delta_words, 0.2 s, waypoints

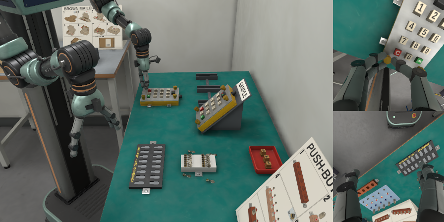R -219 477 628, 0 100 0, 61 0 79, 126, tips 0 -75 146, 12 74 147, -12 74 147. L -128 625 1226, 0 100 0, 28 0 -96, 8, tips 0 13 145, 12 -12 146, -12 -11 147. Base. Camera 679, -2 54 84, 100 4 0

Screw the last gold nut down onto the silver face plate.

R right 0 tipaway 0 L left 2 down 1 cw 52 close 8t500490496i500508497m500508497 B500500501
